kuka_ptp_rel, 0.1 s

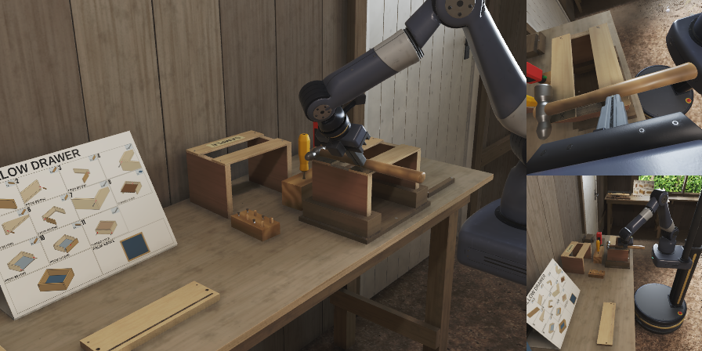R joints -39 39 82 -28 89 136, 421 162 197, -4 -64 -76, -100 0 6, 2. Torso joints 512. Base. Camera -401 1343 714, 65 -67 -36, -73 -68 -3

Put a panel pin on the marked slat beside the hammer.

GRIP(0.2)
